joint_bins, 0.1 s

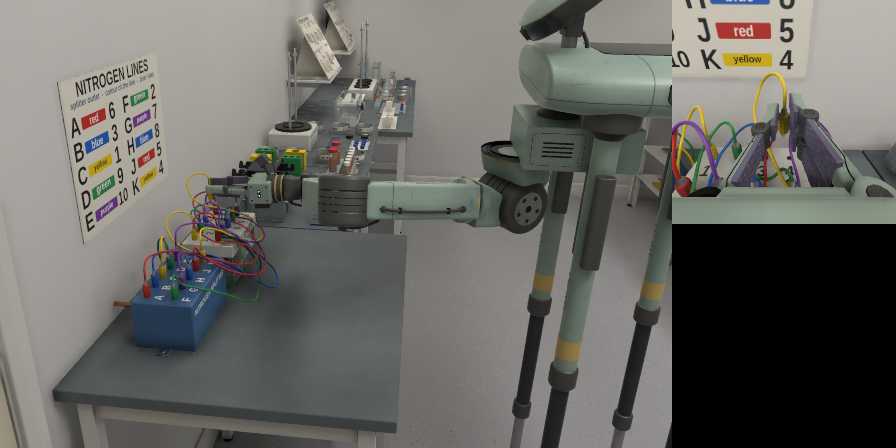R joints -34 99 104 113 -2 -78 74, 895 -156 949, 100 1 -5, 1 -100 0, 12. Torso joints 595. Base. Camera 417 1201 1443, 12 -91 -38, -99 -14 1

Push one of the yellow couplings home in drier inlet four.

130 124 132 125 133 128 126 0 128 128 128 128
